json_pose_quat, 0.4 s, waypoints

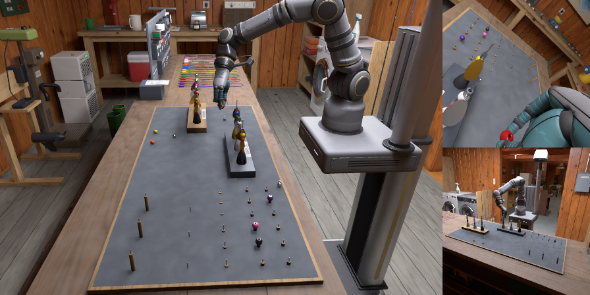R 479 15 175, 0 -1 -100, 41 91 0, 5, tips 15 26 104, 13 51 105, 5 37 59. Base. Camera 535 999 535, -5 -88 -46, -100 5 0
{"arm": {"position": [0.479, 0.015, 0.175], "rotation": [0.001, 0.211, 0.978, -0.003], "gripper": 0.005, "thumb": [0.015, 0.026, 0.104], "index": [0.013, 0.051, 0.105], "middle": [0.005, 0.037, 0.059]}, "base": [0.000, 0.000, 0.000]}

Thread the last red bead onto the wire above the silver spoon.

{"arm": {"position": [0.442, 0.048, 0.198], "rotation": [-0.001, 0.063, 0.998, -0.004], "gripper": 0.000, "thumb": [0.014, 0.029, 0.104], "index": [0.014, 0.048, 0.105]}}
